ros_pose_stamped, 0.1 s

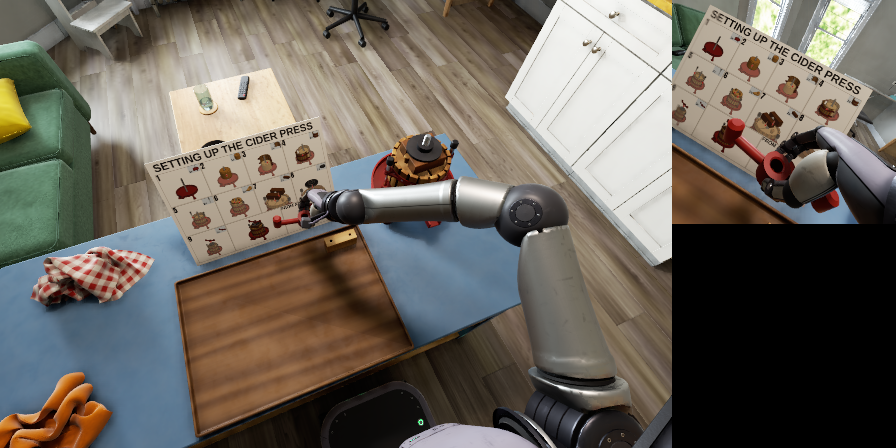R 614 44 156, 3 40 -92, 100 -5 1, 29, tips 13 19 104, 20 60 106, 5 60 104, -9 36 47. Base. Camera 202 120 850, 46 -17 -87, -35 -94 0
pose: {position: {x: 0.6137, y: 0.0438, z: 0.1557}, orientation: {x: -0.710, y: -0.674, z: -0.152, w: 0.136}}
gripper: {position: 0.0288}
thumb: {thumb_x: 0.0127, thumb_y: 0.0190, thumb_z: 0.1040}
index: {index_x: 0.0202, index_y: 0.0605, index_z: 0.1056}
middle: {middle_x: 0.0048, middle_y: 0.0603, middle_z: 0.1039}
ring: {ring_x: -0.0085, ring_y: 0.0364, ring_z: 0.0465}
base: {forward: 0.0000, left: 0.0000, turn_left: 0.000}

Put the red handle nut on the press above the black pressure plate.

pose: {position: {x: 0.6135, y: 0.0429, z: 0.1567}, orientation: {x: -0.710, y: -0.674, z: -0.152, w: 0.136}}
gripper: {position: 0.0140}
thumb: {thumb_x: 0.0156, thumb_y: 0.0381, thumb_z: 0.0988}
index: {index_x: 0.0184, index_y: 0.0457, index_z: 0.1016}
middle: {middle_x: 0.0048, middle_y: 0.0559, middle_z: 0.1027}
ring: {ring_x: -0.0085, ring_y: 0.0356, ring_z: 0.0470}
base: {forward: 0.0000, left: -0.0547, turn_left: 0.000}
